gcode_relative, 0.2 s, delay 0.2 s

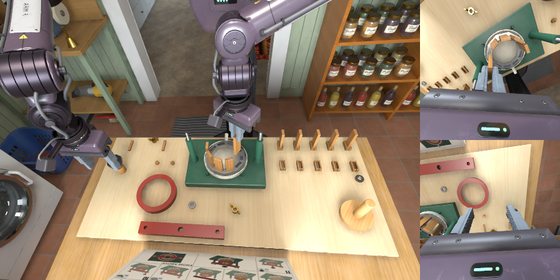R 545 -361 243, 0 0 -100, -4 -100 0, 65. L 436 -9 224, 0 0 -100, -59 -81 0, 8. Base. Camera 832 -1 728, -60 -13 -79, -7 99 -11

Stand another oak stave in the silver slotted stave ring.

T2 G91 G1 X0.2 Y-0.4 Z-25.2 A-0.2 B-0.1 C0.1 S0.0
